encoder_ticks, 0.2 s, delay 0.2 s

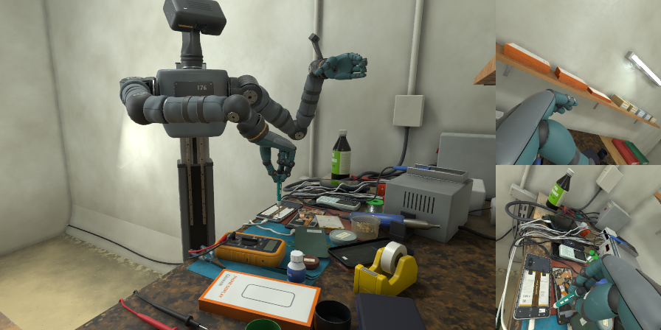R joints 80 -6 -83 56 113 -63 -56, 397 196 130, -6 12 -99, -32 94 13, 0, tips 14 39 124, 25 55 126, 5 53 125, -10 43 56, -22 42 51. L joints -27 48 87 132 88 -64 70, 322 388 411, 79 -56 -24, -61 -76 -23, 96, tips 15 12 123, 21 -106 124, 4 -106 125, -13 -107 122, -28 -104 102. Torso joints 688. Camera 1174 -46 342, -96 20 -22, 20 98 -1
2956,1981,1108,2687,3337,1329,1415,0,14,39,124,25,55,126,5,53,125,-10,43,56,-22,42,51,1736,2590,3033,3545,3046,1322,2845,96,15,12,123,21,-106,124,4,-106,125,-13,-107,122,-28,-104,102,688

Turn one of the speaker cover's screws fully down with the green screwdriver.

2975,1826,1136,2371,3405,1125,1120,0,14,48,121,23,49,124,6,49,123,-10,43,56,-22,42,51,1736,2592,3034,3546,3046,1322,2847,96,15,12,123,21,-106,124,4,-106,125,-13,-107,122,-28,-104,102,688
